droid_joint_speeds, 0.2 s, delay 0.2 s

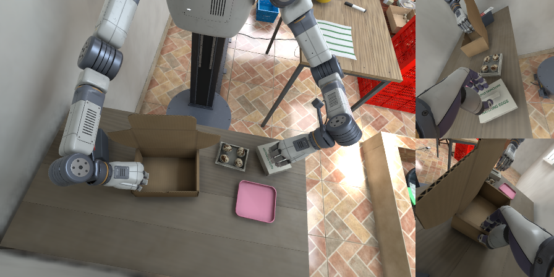R joints 69 8 -43 27 79 -97 -88, 643 -123 871, -13 -3 -99, -23 97 0, 4, tips 15 34 125, 23 53 126, 4 53 125, -13 54 120, -27 51 109. L joints 17 48 -4 97 84 -91 -46, 474 335 878, -12 -7 -99, -45 89 -1, 31, tips 15 -24 124, 21 -69 125, 4 -71 125, -12 -72 122, -28 -74 109. Torso joints 689. Base. Camera 819 74 1583, -44 1 -90, -16 98 9

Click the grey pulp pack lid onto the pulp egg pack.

[0.00, 0.00, 0.00, -0.01, 0.00, 0.00, 0.00, 1.00, 0.000, 0.000, 0.000, 0.000, 0.000, 0.000, 0.000, 0.000, 0.000, 0.000, 0.000, 0.000, 0.000, 0.000, 0.000, 0.00, -0.02, -0.04, -0.06, -0.02, 0.00, -0.02, 0.75, 0.002, -0.022, -0.001, 0.000, 0.028, -0.001, 0.000, 0.023, 0.000, 0.000, 0.030, 0.000, -0.001, 0.028, 0.000, 0.000, 0.000, 0.000, 0.00]
